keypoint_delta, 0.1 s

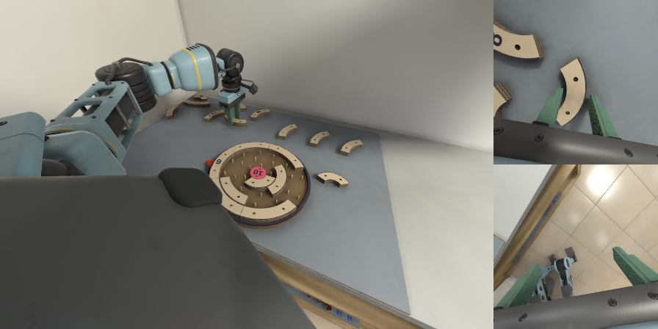R 376 226 -202, 0 100 0, 47 0 -88, 110. L -54 373 614, 1 100 1, -52 1 -85, 40. Base. Head 52 47. Camera 407, 0 73 68, 100 0 0

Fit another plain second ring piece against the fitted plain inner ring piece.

R500500500 L500503500500500501500500500 B500500500
